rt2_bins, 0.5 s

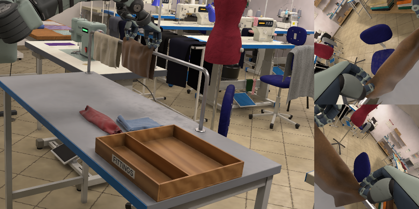R 695 -95 1075, 7 1 -100, 100 2 7, 0, tips 13 35 103, 18 46 104, 3 48 104, -10 44 102. L 703 96 1074, -20 0 -98, -98 2 20, 0, tips 13 -35 102, 17 -47 104, 3 -47 104, -11 -44 102. Base. Camera -321 -1483 1354, 59 75 -30, 80 -59 9

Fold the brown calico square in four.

0 127 128 129 128 128 128 254 128 129 128 128 127 128 128 127 128 128 128 128 128 128 129 128 126 128 255 128 127 128 128 128 128 128 128 128 128 128 128 128 128 128
